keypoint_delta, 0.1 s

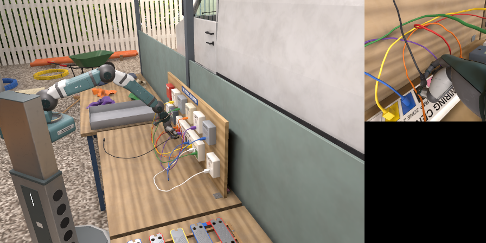R -63 837 1652, 68 64 -37, -20 65 74, 3, tips 18 33 107, 20 56 110, 7 45 62. Base. Camera 964, -2 40 92, 100 4 0

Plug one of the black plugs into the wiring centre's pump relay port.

R511499506499503505500498498t500509493i501485490m500500500 B500500500
